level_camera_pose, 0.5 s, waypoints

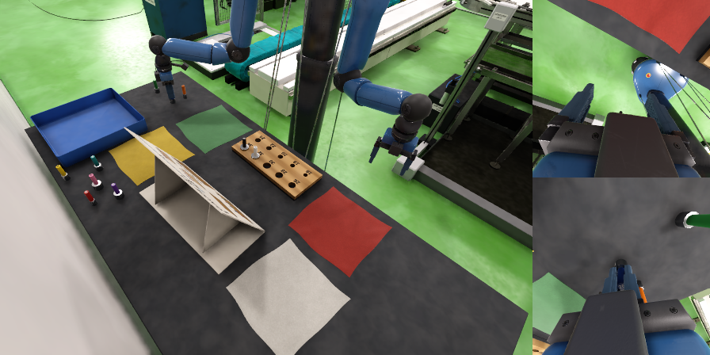R -415 737 1151, 1 100 0, -32 0 95, 13. L 427 664 658, 0 100 0, -86 0 52, 94. Base. Camera 786, 2 75 66, 100 -3 0
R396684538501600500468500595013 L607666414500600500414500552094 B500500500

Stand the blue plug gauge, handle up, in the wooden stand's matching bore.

R401673527500600500465500594000
